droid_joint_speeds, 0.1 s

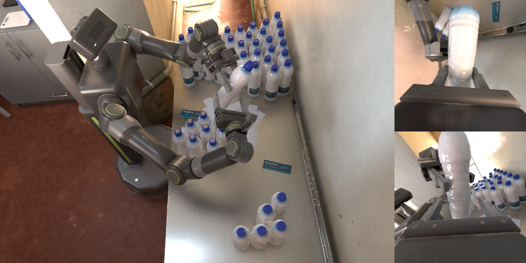R joints 63 47 66 133 -98 161, 575 -266 391, -9 99 -3, 88 7 -47, 90. L joints 98 -14 60 36 -87 -160, 597 -249 435, 40 -76 -51, 71 61 -35, 55. Torso joints 555. Camera 572 -850 1151, -12 51 -85, 99 0 -14

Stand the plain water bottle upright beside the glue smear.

[-0.10, -0.14, 0.38, -0.10, 0.27, 0.16, 0.18, 0.00, 0.00, -0.01, 0.00, 0.00, 0.00, 0.58, 0.000]
